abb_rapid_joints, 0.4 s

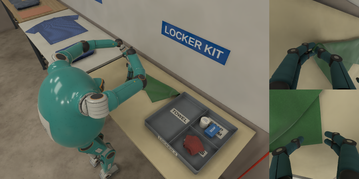R joints 86 12 -61 64 -108 95 39, 493 71 892, 0 0 -100, -89 -45 0, 55, tips 0 -37 145, 12 36 146, -12 36 146. L joints 70 52 -62 59 -81 55 -78, 654 256 856, 33 -39 -86, -7 -92 39, 0, tips 0 6 145, 12 -5 147, -12 -2 147. Torso joints 477. Base. Camera -166 -784 1856, 43 55 -72, 76 -64 -3
T_ROB_R: MoveAbsJ [86.5,12.3,-61.3,64.2,-108.4,94.7,38.5], vmax, fine, tool0;
T_ROB_R: g_MoveTo 55.3;
T_ROB_R: Set_thumb [0.0,-36.7,145.2];
T_ROB_R: Set_index [11.5,35.7,146.4];
T_ROB_R: Set_middle [-11.5,35.8,146.2];
T_ROB_L: MoveAbsJ [70.5,52.4,-61.8,59.0,-80.9,54.5,-77.7], vmax, fine, tool0;
T_ROB_L: g_MoveTo 0.0;
T_ROB_L: Set_thumb [0.0,6.0,144.9];
T_ROB_L: Set_index [11.5,-4.5,146.5];
T_ROB_L: Set_middle [-11.5,-2.3,146.6];
Set_torso [476.8];
Set_base [0.0,0.0,0.0];

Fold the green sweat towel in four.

T_ROB_R: MoveAbsJ [86.2,5.0,-60.5,61.3,-111.6,94.5,53.7], vmax, fine, tool0;
T_ROB_R: g_MoveTo 55.2;
T_ROB_R: Set_thumb [0.0,-36.4,145.2];
T_ROB_R: Set_index [11.5,36.2,146.5];
T_ROB_R: Set_middle [-11.5,36.4,146.2];
T_ROB_L: g_MoveTo 0.2;
T_ROB_L: Set_thumb [0.0,-20.5,128.3];
T_ROB_L: Set_index [11.5,17.1,134.2];
T_ROB_L: Set_middle [-11.5,19.3,134.1];
Set_base [0.1,0.1,0.0];
